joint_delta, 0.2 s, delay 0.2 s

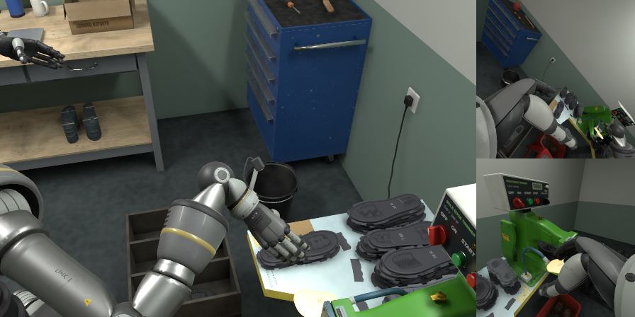R joints -19 76 42 110 -156 104 -53, 425 -653 1148, 50 -40 -77, -52 -85 10, 60, tips 13 3 105, 18 76 105, 3 76 105, -10 76 102, -24 77 90. L joints 72 48 -22 130 -89 70 -68, 444 59 1341, -14 -97 -20, -94 7 32, 81, tips 13 10 103, 18 -89 104, 3 -89 105, -11 -90 102, -24 -88 86. Torso joints 264. Camera -114 -870 1857, 63 41 -66, 54 -84 -1

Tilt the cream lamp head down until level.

R430560422429447530574501t500500500i500500501m500500500r500500500
